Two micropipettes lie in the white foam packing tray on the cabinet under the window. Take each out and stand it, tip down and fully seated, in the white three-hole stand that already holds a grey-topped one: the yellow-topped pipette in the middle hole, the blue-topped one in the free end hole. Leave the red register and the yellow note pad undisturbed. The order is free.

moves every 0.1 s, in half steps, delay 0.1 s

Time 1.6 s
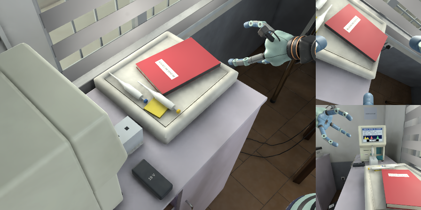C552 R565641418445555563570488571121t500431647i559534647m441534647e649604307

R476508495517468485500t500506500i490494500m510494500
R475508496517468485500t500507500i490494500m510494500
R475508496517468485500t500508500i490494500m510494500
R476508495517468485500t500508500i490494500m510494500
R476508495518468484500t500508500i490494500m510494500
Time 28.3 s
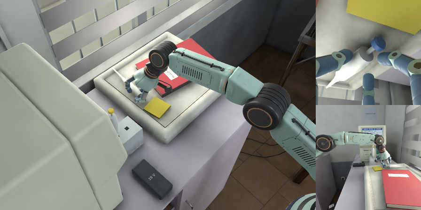C552 R476707431458589514433479429035t500469646i520512645m480511645e573653372

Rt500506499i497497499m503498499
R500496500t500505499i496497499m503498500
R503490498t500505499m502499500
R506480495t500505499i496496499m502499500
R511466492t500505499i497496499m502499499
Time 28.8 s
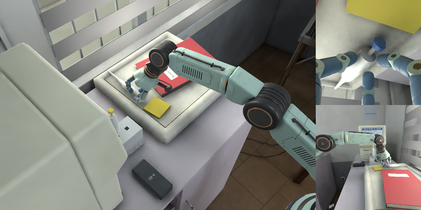C552 R476706431458590514433479429025t500475646i516511645m485509644e574652371

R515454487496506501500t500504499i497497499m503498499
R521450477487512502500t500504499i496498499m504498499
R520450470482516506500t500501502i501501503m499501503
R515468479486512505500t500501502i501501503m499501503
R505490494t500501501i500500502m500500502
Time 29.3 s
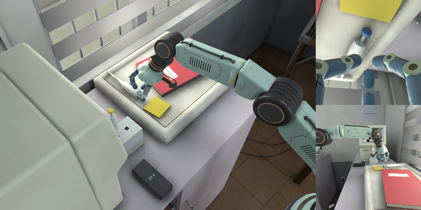C552 R480695426456589510428472436016t500480645i513507644m488507644e578643369

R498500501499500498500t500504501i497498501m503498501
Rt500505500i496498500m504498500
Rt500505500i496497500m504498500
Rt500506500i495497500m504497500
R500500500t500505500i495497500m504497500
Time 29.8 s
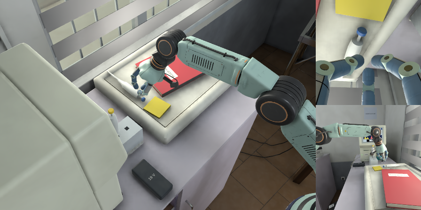C552 R481693425456590509427471438010t500485647i511506647m489506647e578643368

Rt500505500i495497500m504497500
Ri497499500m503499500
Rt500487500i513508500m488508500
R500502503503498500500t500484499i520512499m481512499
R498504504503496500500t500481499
